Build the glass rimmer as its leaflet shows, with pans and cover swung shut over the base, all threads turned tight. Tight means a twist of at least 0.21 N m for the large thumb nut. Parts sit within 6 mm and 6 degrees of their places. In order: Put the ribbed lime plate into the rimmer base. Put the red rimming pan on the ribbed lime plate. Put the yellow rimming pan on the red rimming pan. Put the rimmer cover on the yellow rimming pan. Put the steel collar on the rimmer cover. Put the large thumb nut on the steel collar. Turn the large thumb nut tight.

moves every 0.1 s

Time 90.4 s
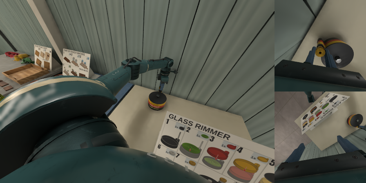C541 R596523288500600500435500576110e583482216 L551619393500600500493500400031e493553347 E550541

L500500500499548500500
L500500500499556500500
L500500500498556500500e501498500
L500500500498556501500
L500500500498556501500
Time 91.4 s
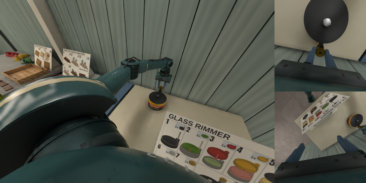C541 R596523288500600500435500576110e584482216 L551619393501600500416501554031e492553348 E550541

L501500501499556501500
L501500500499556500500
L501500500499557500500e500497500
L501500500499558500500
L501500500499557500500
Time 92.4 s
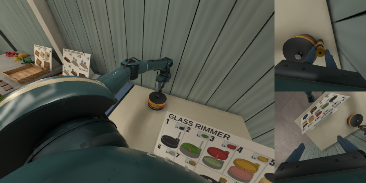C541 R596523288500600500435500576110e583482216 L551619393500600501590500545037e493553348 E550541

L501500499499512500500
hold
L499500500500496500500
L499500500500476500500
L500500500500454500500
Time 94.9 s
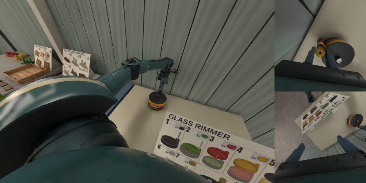C541 R596523288500600500435500576110e583482216 L552619393500600500492500400032e493554347 E550541

hold
hold
hold
L500500500499524500500
L500500500499549500500
L500500500499557500500e500499501
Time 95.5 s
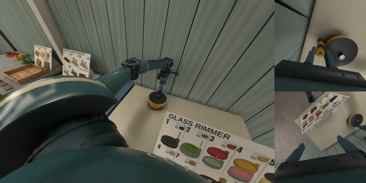C541 R596523288500600500435500576110e583482216 L552619393500600501459501409031e493554347 E550541

L500500500498558500500
L500500501498558501500
L500500501499558501500
L500500501499559501500e503497500
L500500501499558501500
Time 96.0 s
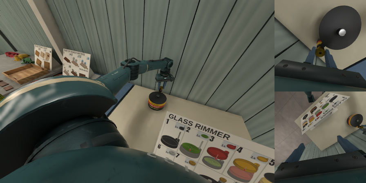C541 R596523288500600500435500576110e584483216 L551619393501600500400501495031e492554348 E550541

L500500501499558501500
L501500501499559501500
L501500501499558500500
L501500501499558500500e502497500
L501500501499558500500
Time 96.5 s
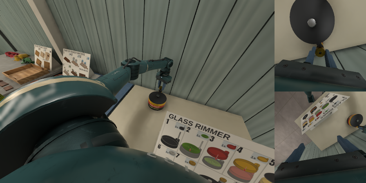C541 R596523288500600500435500576110e583482216 L551619393500600500450500587031e493553348 E550541

L501500501499558500500
L501500500499558500500
L501500500498559500500
L502500500498558500500
L501500500498554500510e502497499
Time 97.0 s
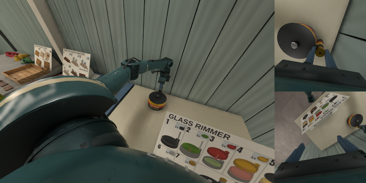C541 R596523288500600500435500576110e583482216 L551619393500600500554500584031e492554347 E550541

L501500499499534500509
L501500499499512500500
hold
L500500500500496500500
L500500500501475500500
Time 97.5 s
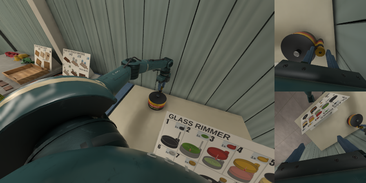C541 R596523288500600500435500576110e583482216 L551619393500600500576500565040e493553347 E550541

L500500500501454500500
L500500500501444500500
L500500500501443500500
L500500500501443500500e501499500
L500500500501442500500
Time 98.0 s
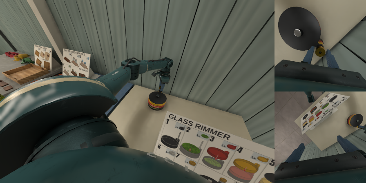C541 R596523288500600500435500576110e583482216 L551620393500600500487500599040e493554347 E550541

L500500500501442500500
L500500500501441500500e502498500
L500500500501442500500
L500500500501442499500
L500501500501441499500
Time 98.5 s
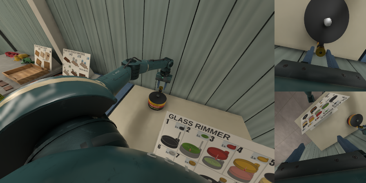C541 R596523288500600500435500576110e583482216 L551619393500600500406500533040e493553347 E550541

L500500500501442500500
L500499500501442500500e500499500
L500500500501442500500
L500500501501442500500
L500500500501442500500e500498500
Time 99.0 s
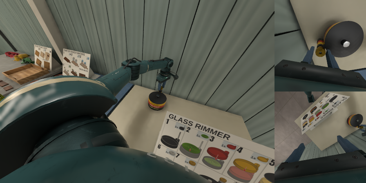C541 R596523288500600500435500576110e583482216 L552620393500600500428500431040e493554347 E550541

L500500500501442500500
L499500500501446500460
L500501499501466500500
L500500500501488500500
hold
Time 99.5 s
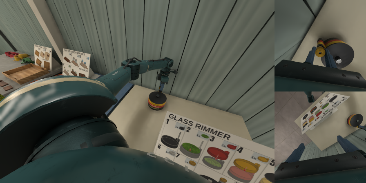C541 R596523288500600500435500576110e583482216 L551619393500600500493500400031e493554347 E550541

hold
hold
L500500500500524500500
L500500500499548500500
L500500500499556500500e501497501
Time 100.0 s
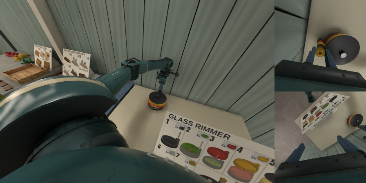C541 R596523288500600500435500576110e583483216 L551619393500600501450501414031e493554347 E550541

L500500500498557500500
L500500500498557501500
L500500500498557501500
L500500500498557501500
L500500500498558501500
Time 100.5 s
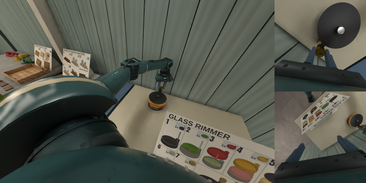C541 R596523288500600500435500576110e583483216 L551620393501600500400501504031e492554348 E550541

L500500500499557501500e502497500
L501500500499557501500
L501500500499557501500
L501500500499557501500
L501500500499557501500
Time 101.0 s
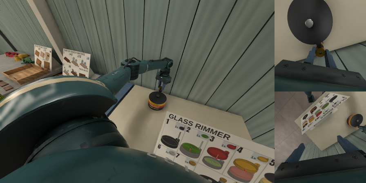C541 R596523288500600500435500576110e583483216 L551620393500600500457500590031e492554347 E550541

L501500500499556500500e502497500
L501500500499557500500
L501500500498557500500
L501500500498557501500
L501499500498557501500
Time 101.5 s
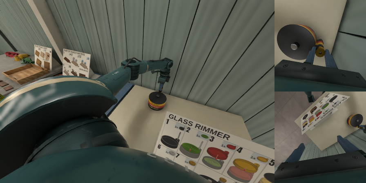C541 R596523288500600500435500576110e584483216 L551620393500600501559499581031e493554347 E550541

L501499500498557500500
L501499500498554500510e503497500
L501499500499534500500
hold
hold
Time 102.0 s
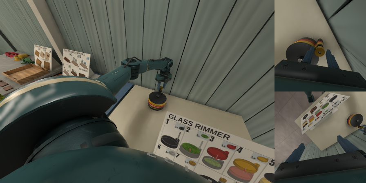C541 R596523288500600500435500576110e583483216 L551620393501600500595499531041e493553347 E550541

L499501499499496501500
L500501499500476501500
L500500500501455500500
L500500500501446500500
L499500500501444500500
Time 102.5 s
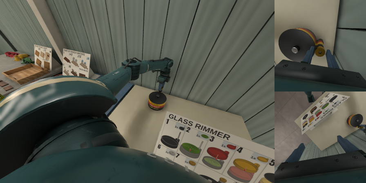C541 R596523288500600500435500576110e583482216 L552620393500600500555500583041e493554347 E550541

L500500500501444500500e499497500
L500500500501444500500
L500499500501444500500
L500500500501447500460
L500500501501467500500
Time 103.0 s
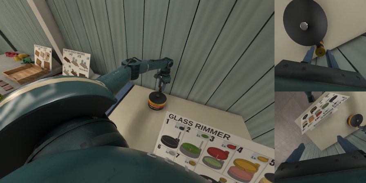C541 R596523288500600500435500576110e583482216 L551619393500600500460500592035e493553347 E550541

L500501500500488500500
hold
hold
hold
L500500500500520500500
L500500500499539500500
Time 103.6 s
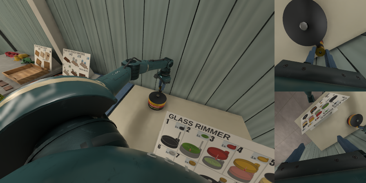C541 R596523288500600500435500576110e583482216 L551620393500600500475500597031e493554347 E550541

L500500500499545500500
L500500500499544500500e499497500
L500500500499539500500
L500500500498531500500
L500500500499522500500
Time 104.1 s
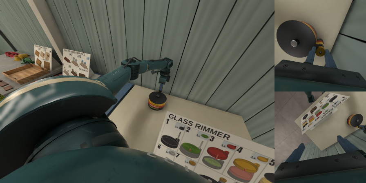C541 R596523288500600500435500576110e583482216 L552620393500600500543500590031e493553347 E550541

L500500500499514500500
hold
L500500500500503501500
hold
hold
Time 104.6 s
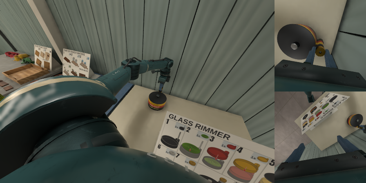C541 R596523288500600500435500576110e583482216 L552620393500600500550500586031e493553347 E550541

L500500500499501500516
hold
hold
hold
L500496500
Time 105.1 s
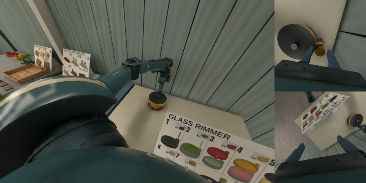C541 R596523288500600500435500576110e583482216 L552620393500600499551500586047e493553347 E550541

L500489500
L498479499500500500524
L496468496
L492460488e475479509
L486458479
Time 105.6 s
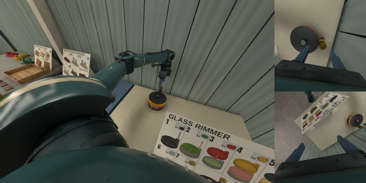C541 R596523288500600500435500576110e583483215 L549604389500600500551500586071e486547350 E550541

L481459473
L480464471
L483471475
L489479483
L495488492
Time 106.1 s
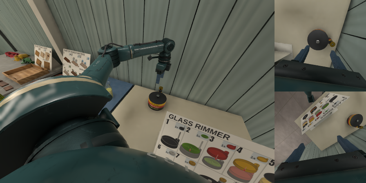C541 R596523288500600500435500576110e584483216 L540588377500600500551500586071e470541353 E550541

hold
L500500499500500500500
hold
hold
hold
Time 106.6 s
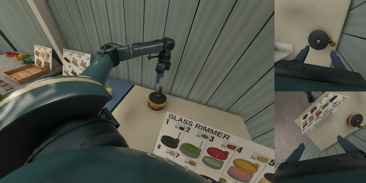C541 R596523288500600500435500576110e584483215 L540588377500600500551500586071e469540353 E550541

hold
hold
hold
hold
hold
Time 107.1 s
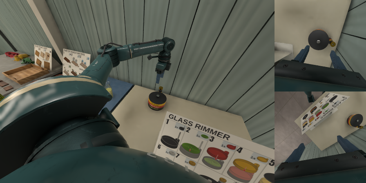C541 R596523288500600500435500576110e584483215 L540588377500600500551500586071e469540353 E550541

done
